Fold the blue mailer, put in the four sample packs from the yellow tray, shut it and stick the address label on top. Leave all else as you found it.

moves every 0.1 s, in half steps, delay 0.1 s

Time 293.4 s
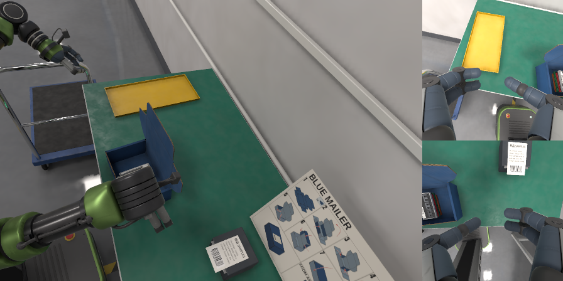C552 R494668316528596500546487412036t500473629i512526631m488526631e408638278 L410668452558574533549500413036t500527629i512474630m488474630e350637366

hold
hold
hold
hold
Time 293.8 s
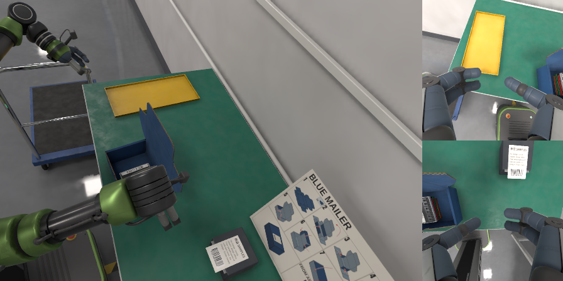C552 R495669316527596500546487412036t500473629i512526631m488526631e408638278 L411669452558574533549500413036t500527629i512474630m488474630e350637365

hold
hold
hold
hold
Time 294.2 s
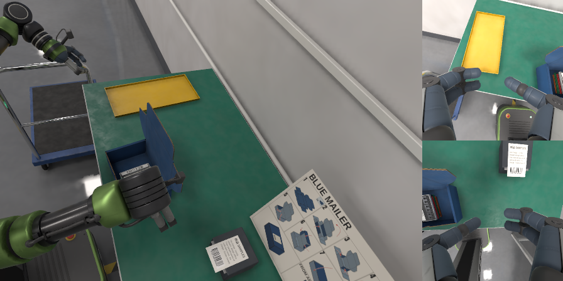C552 R495669316527596500546487412036t500473629i512526631m488526631e408638278 L411669452558574533549500413036t500527629i512474630m488474630e350637366

hold
hold
L534494472506518491500
L574490450512536482500
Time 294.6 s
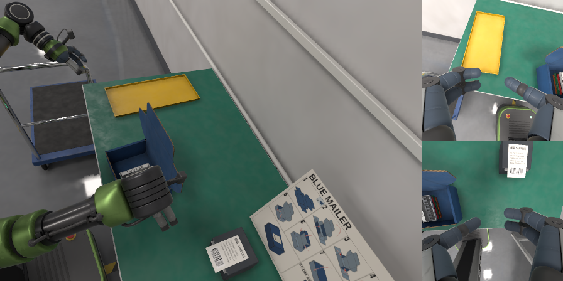C552 R495668316528596500546487412036t500473629i512526631m488526631e408638278 L411668452558574533549500413036t500527629i512474630m488474630e350637366

L608486427516550474500
L616484421519556470500
L619482419518558469500
L619482419518558469500
